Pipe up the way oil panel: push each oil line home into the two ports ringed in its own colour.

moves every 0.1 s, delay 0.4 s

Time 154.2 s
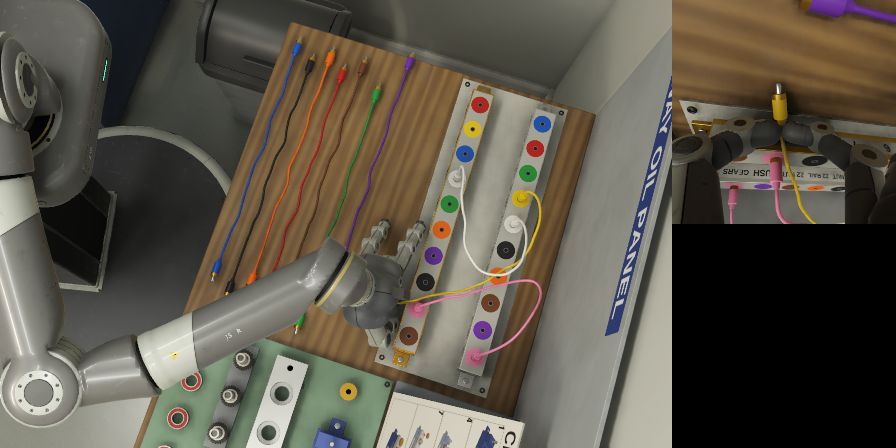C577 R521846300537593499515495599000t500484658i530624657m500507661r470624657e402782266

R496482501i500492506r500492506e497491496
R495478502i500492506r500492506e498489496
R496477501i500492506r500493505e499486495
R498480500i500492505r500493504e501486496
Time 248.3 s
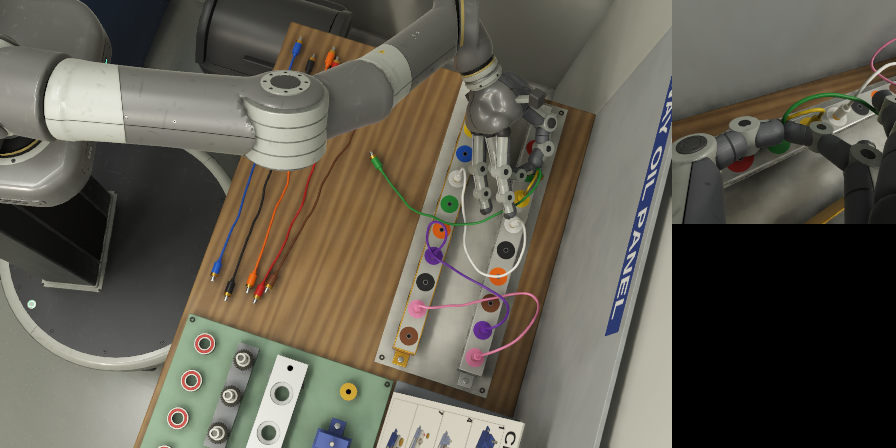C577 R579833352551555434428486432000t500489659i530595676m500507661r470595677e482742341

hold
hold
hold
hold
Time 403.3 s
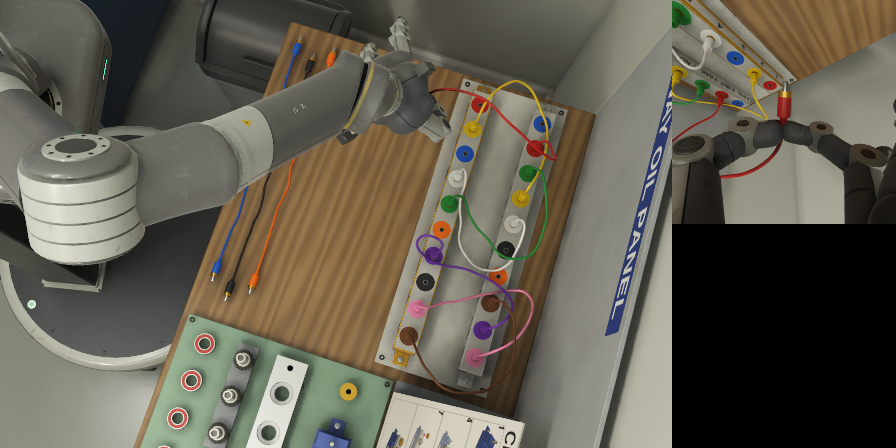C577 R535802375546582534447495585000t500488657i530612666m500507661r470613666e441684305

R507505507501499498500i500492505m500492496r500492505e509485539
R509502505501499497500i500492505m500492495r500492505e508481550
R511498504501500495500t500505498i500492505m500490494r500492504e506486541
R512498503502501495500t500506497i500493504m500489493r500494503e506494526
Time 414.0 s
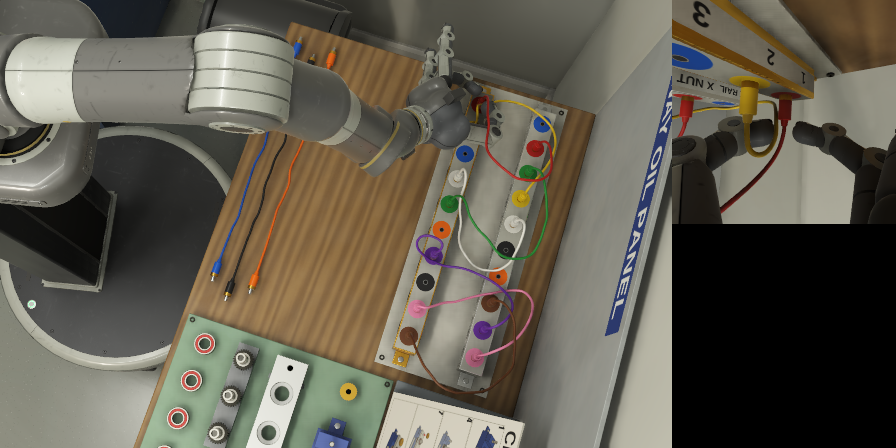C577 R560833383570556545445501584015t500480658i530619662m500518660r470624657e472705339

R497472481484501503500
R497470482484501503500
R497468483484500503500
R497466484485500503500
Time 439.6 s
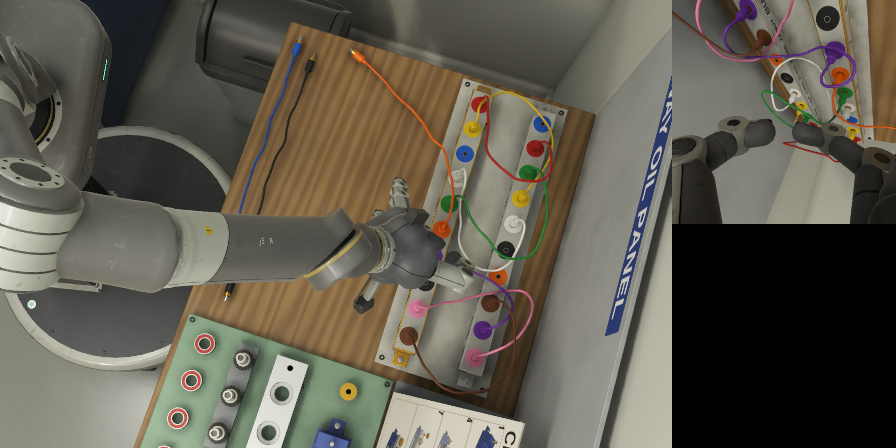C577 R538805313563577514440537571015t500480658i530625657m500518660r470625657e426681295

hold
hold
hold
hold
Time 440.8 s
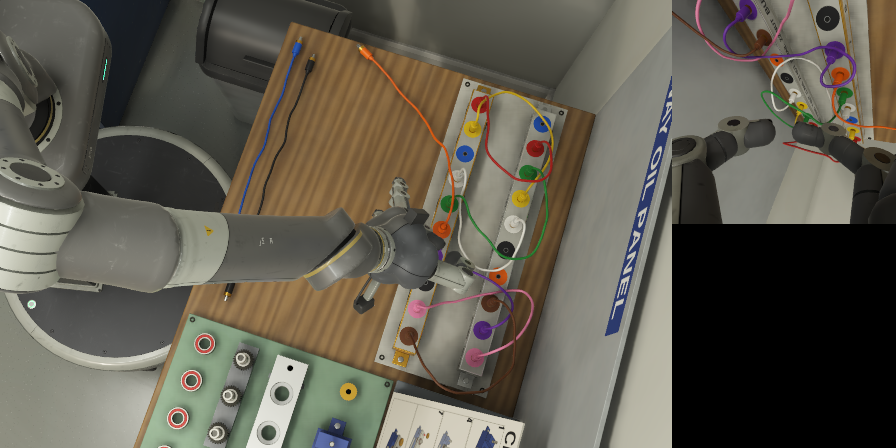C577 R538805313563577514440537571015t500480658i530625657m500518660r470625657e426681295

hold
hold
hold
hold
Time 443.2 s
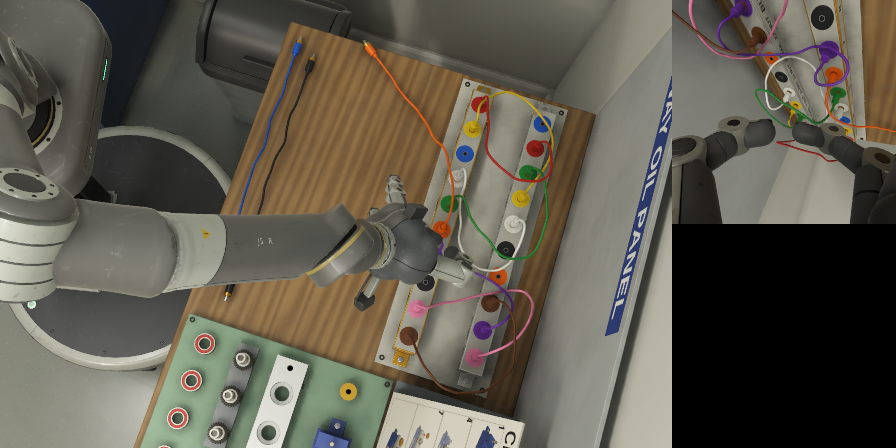C577 R537805316559579516433537565015t500480658i530625657m500518660r470625657e423686290

R489500521494484505500e503512493
R489501522494484506500e507509497
R489502523494485506500e510507500
R489503524495485506500e512505502
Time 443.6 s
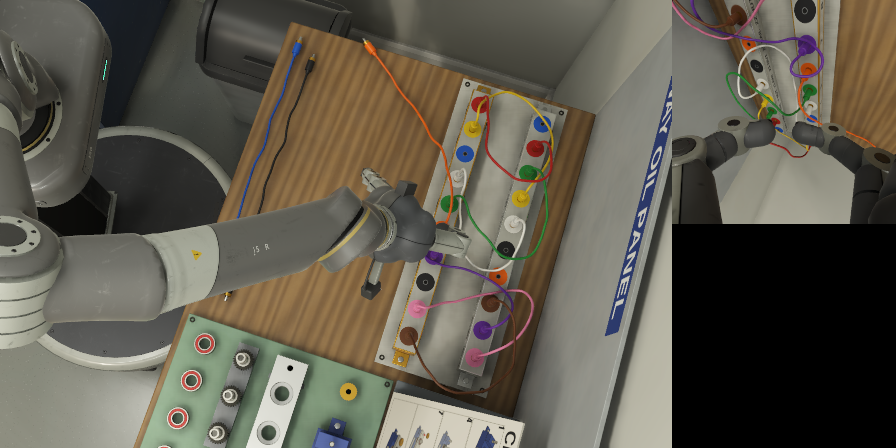C577 R532805326547586522416535541015t500480658i530625657m500518660r470625657e421692283

R488504525495484506500e515504505
R487506526494484506500e516503507
R486507528494484506500
R486508530494484505500
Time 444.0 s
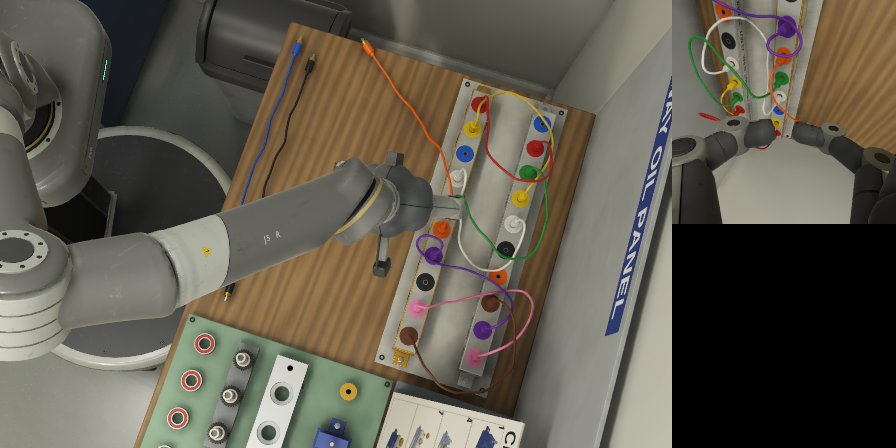C577 R526806336533591524406530516015t500480658i530625657m500518660r470625657e425695282

R485510531494485505500
R484512532495485506500
R483513533495485506500
R483513533494484506500
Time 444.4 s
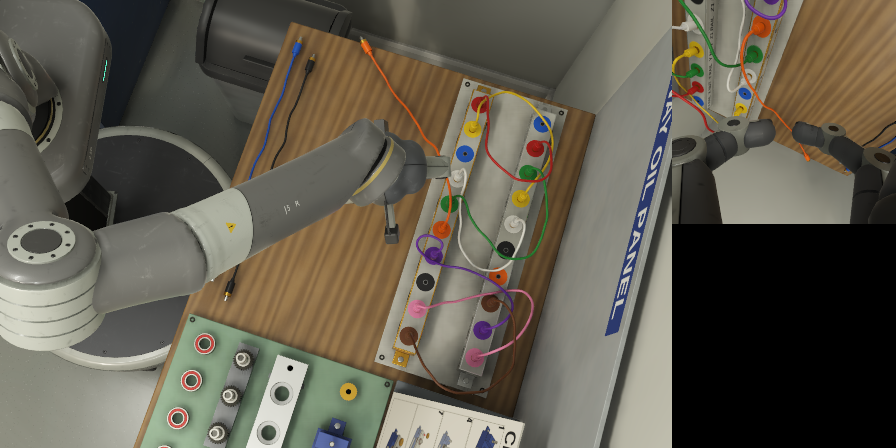C577 R520809348520596522403522490015t500480658i530625657m500518660r470625657e433696287

R483512533494484506500e527507520
R483513534494484505500e527508522
R484513533494485505500e528508525
R483513533494485506500
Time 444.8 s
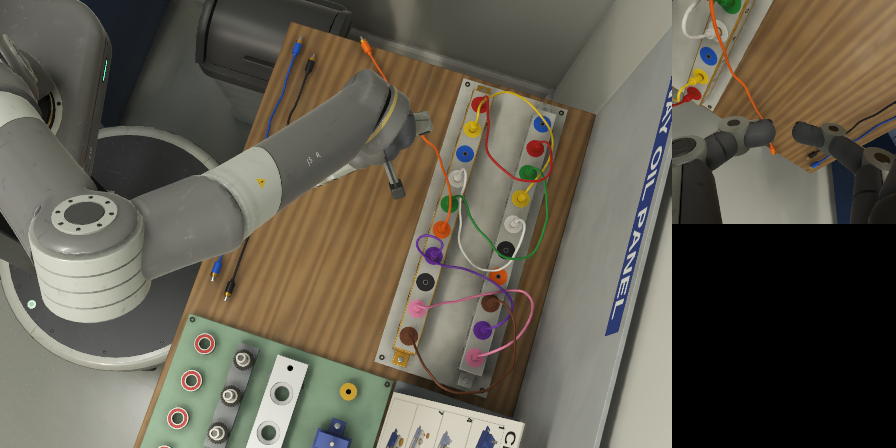C577 R512814363506598517407512465015t500480658i530625657m500518660r470625657e444698294

R483513534494484506500
R483513534494484505500
R483512533495485505500
R484512532495486505500
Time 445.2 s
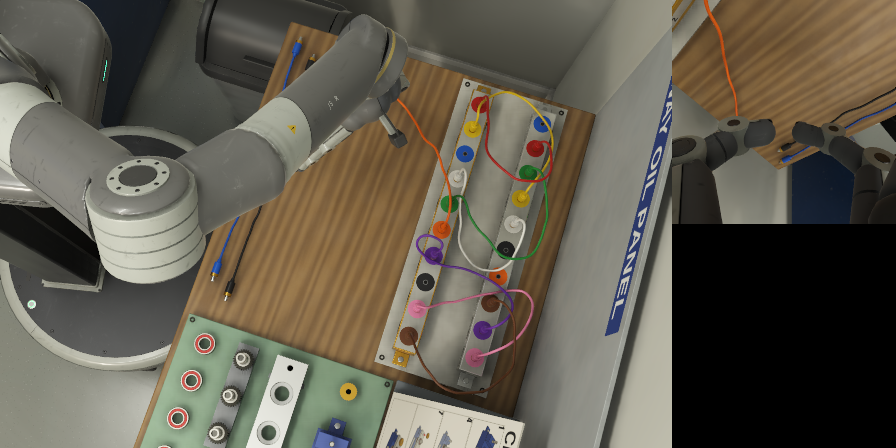C577 R505820378495600508418500443015t500480658i530625657m500518660r470625657e456701305

R485511529495486505500e520514532
R489508523496489504500e515513525
R492505514498494502500
R496503506499497501500
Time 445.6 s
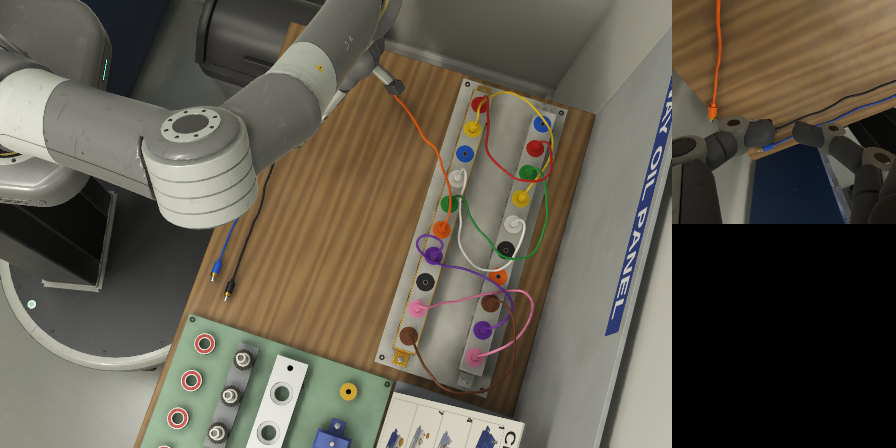C577 R497826392486599497434488426015t500480658i530625657m500518660r470625657e467706320

hold
hold
hold
R502499502500504500500t500499500m500501500
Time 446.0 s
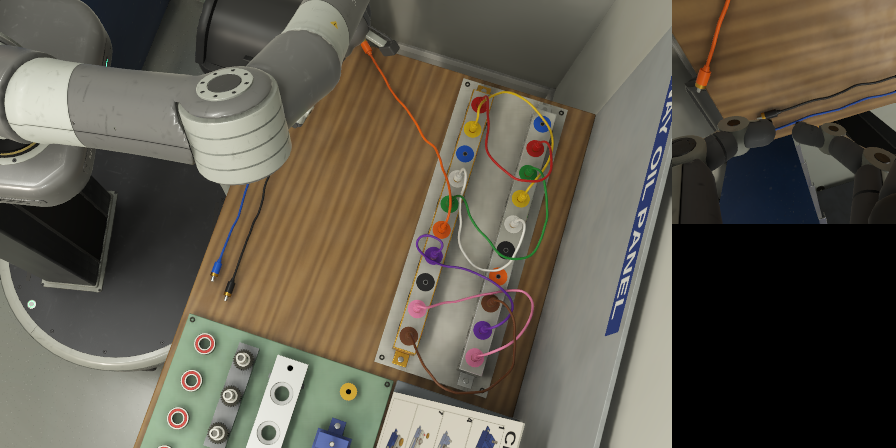C577 R493829399483598491444482419015t500480658i530625657m500518660r470625657e472709328

R506499505500507500500
R509500508500511500500
R511500510500514500500m500501500
R512500511500516499500
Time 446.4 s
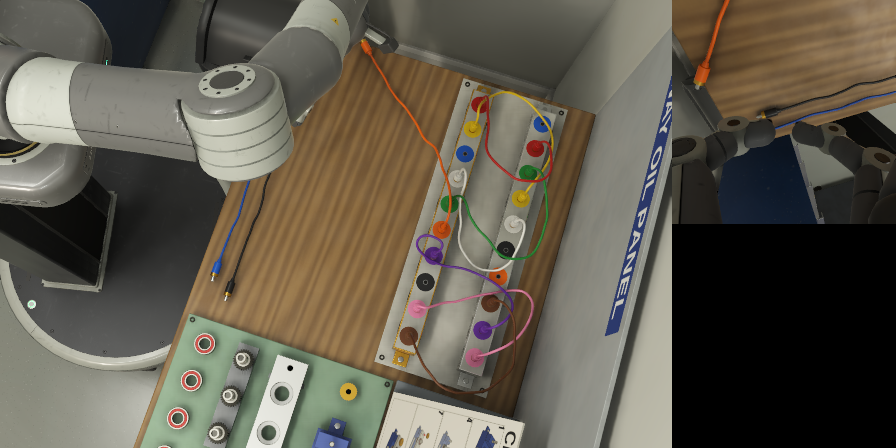C577 R494829400482598491442482421015t500480658i530625657m500518660r470625657e472709329

R512500511500517499500
R512499511500516500500
R512499511501516500500e503504505
R512500511501516500500
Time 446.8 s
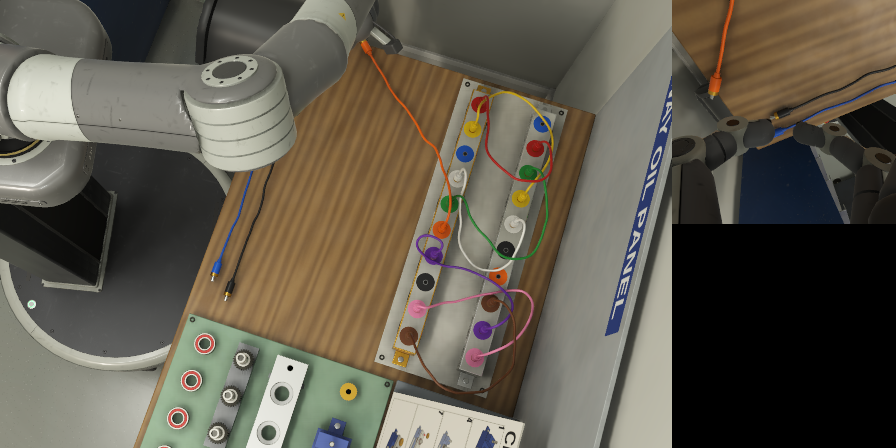C577 R498829404481598494427482434017t500479658i530625657m500519660r470625657e473709333

R512500511500516500500
R513500511500516499500
R512499512500516499500
R511499510500516500500
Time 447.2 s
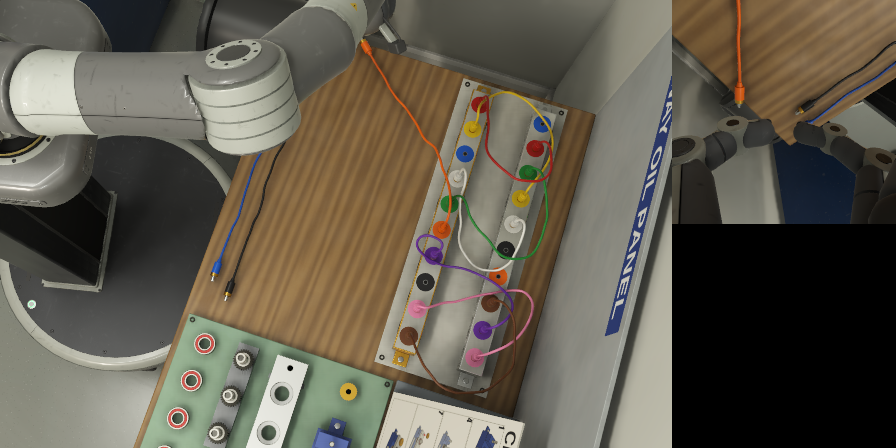C577 R504829409480598500413482455017t500479658i530625657m500519660r470625657e474710336

R510500509501514500500
R508500507501510500500
R505500504500506500500
R502500502500503499500
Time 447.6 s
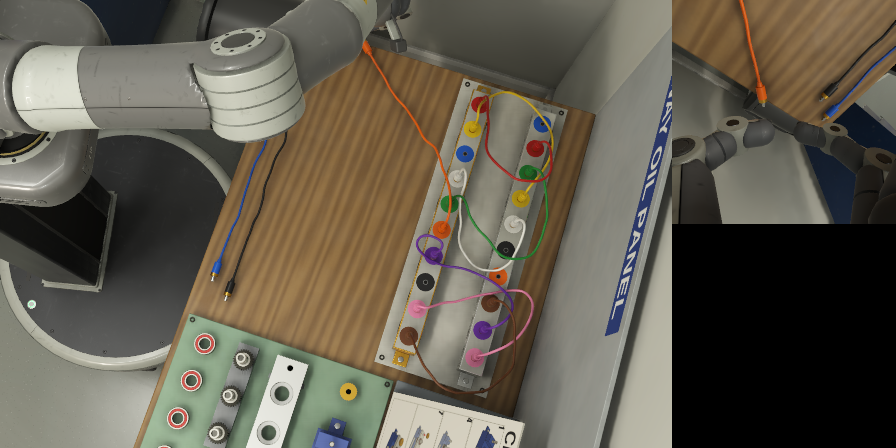C577 R509828414481598504404482478017t500479658i530625657m500519660r470625657e475710341

hold
R500499499500500500500
hold
hold
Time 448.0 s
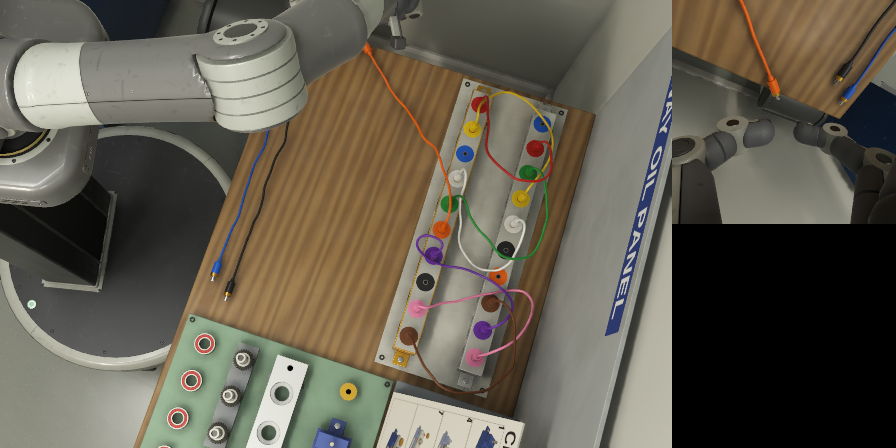C577 R512829416482598507402483489017t500479658i530625657m500519660r470625657e476710342

R500504499500496500500t500501500m500499500
R501509497500492500500t500502499i500498502m500496498r500498502
R502514494500489500500t500501500i500499500m500499500r500499500
R502517492500486500500i500500499r500499500
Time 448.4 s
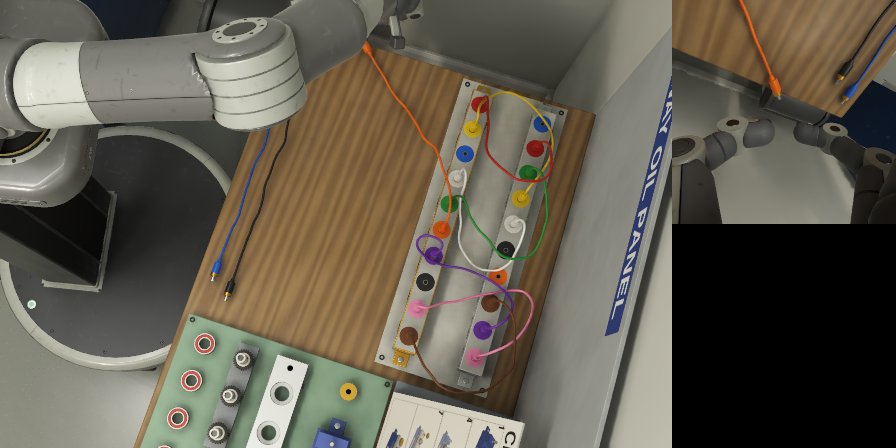C577 R512828416482598507402482489017t500479658i530625657m500519660r470625657e475710342

R502519491500484500500r500501499
R503519492500484500500i500505496
R503519492500484499500i500505496e505519497
R502519492500484499500
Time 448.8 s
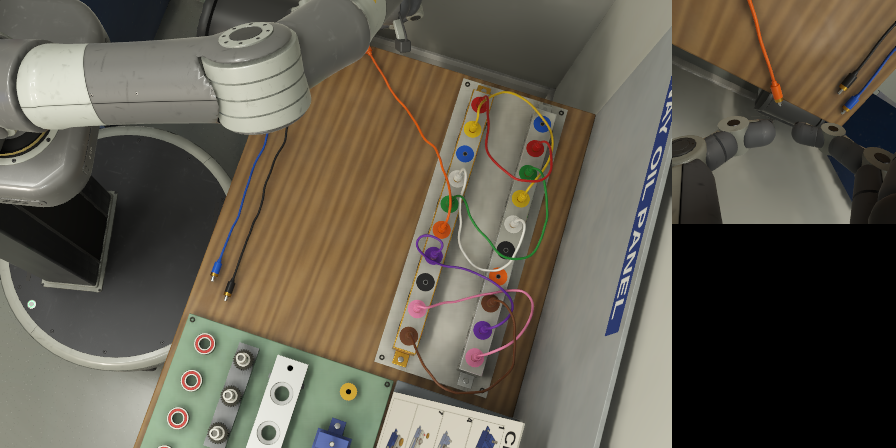C577 R513833414481598504405482476014t500480657i530623659m500517659r470623658e477715342

R501519492500487500500
R501518495500490500500
R501516498
R500512499
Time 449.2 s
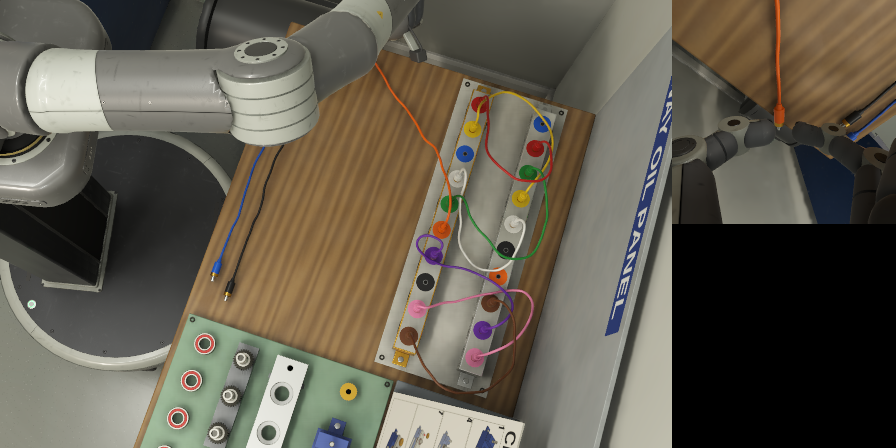C577 R514843410481598499415483450015t500480658i530624658m500518660r470625657e480724341

R500506499
hold
R499503499
Rt500502502m500496500
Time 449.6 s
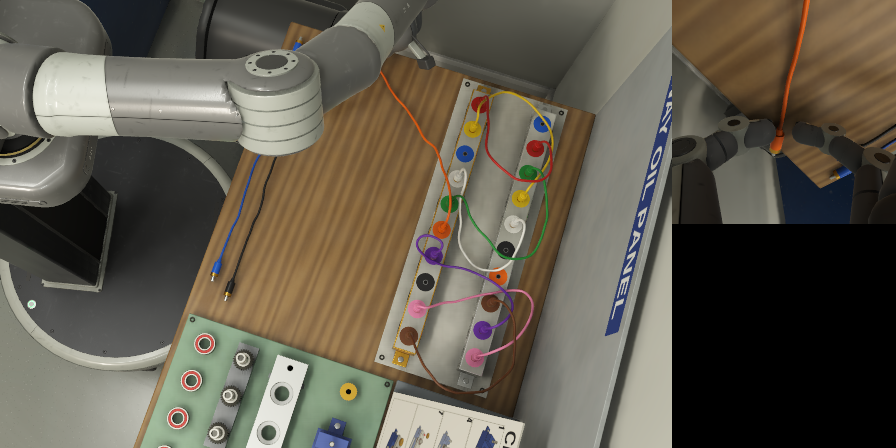C577 R514849409480598497420482442015t500480657i530625657m500518660r470625657e481729341

Rt500503502m500495500
Rm500495500
Rt500503501m500495500
Rt500502501m500495500
Rt500502501m500495500
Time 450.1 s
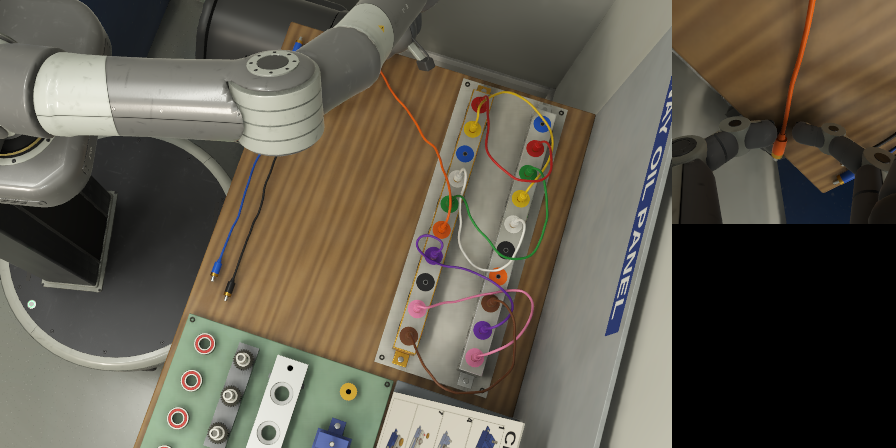C577 R515850409481598497420483442010t500483656i530625657m500515660r470625657e481729341

Rt500502501m500495500
Rt500503501m500495500
Rm500494499
Rt500503501m500494499
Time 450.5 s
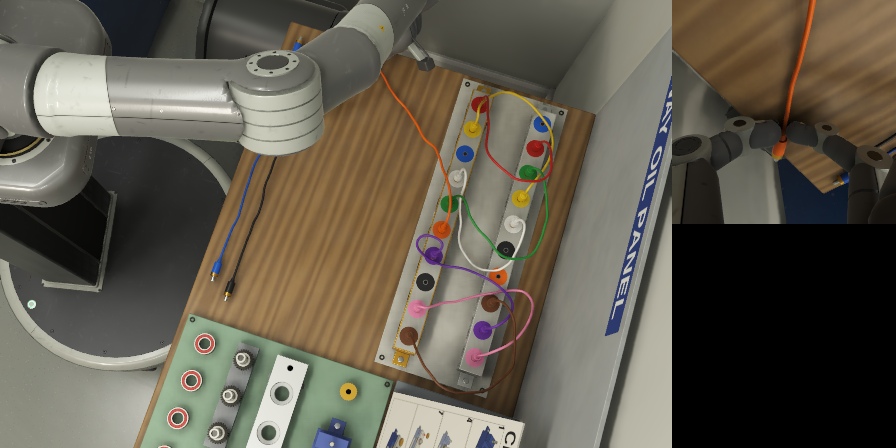C577 R515850409481598497420483442000t500486657i530625657m500510660r470625657e481729341

Rt500501500i500499501m500495497r500499501
Rt500505498i500496504m500490494r500494505
Ri500493506r500493506
R499501499t500503499i500493506m500493496r500493506
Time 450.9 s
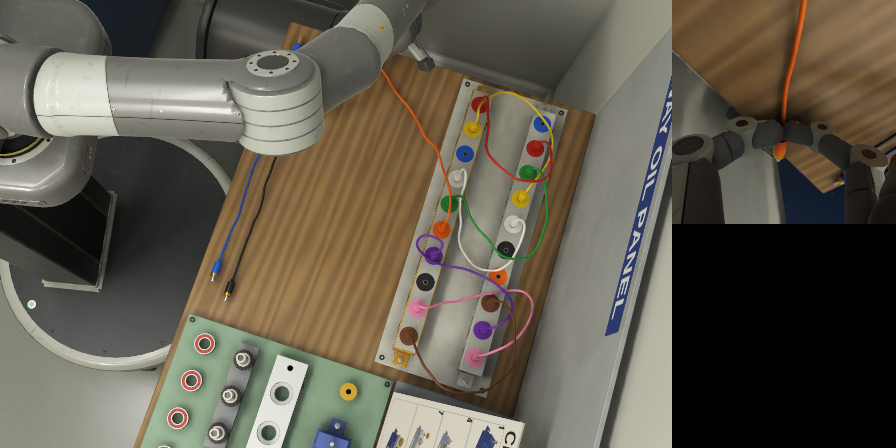C577 R515850409481598497420483442000t500487657i530625657m500508661r470625657e481729341

R499499499r500492506
R499494499i500496503m500492495
R499489500t500504498m500491494r500495504
R500483500i500495503m500490494r500493505
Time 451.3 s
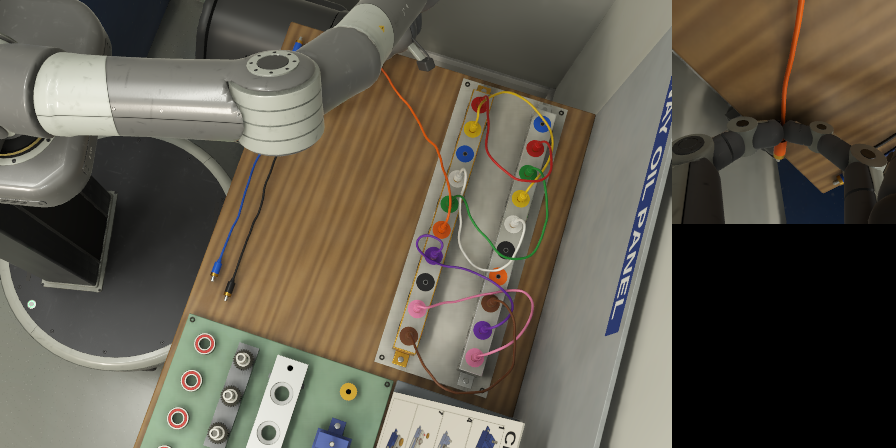C577 R514850409481598497420483442000t500487657i530620661m500507661r470620661e481729341

R500479500i500492505m500491495r500492505
R500479500i500492505
R500482500i500492505r500494504
R500490500i500492505r500493504
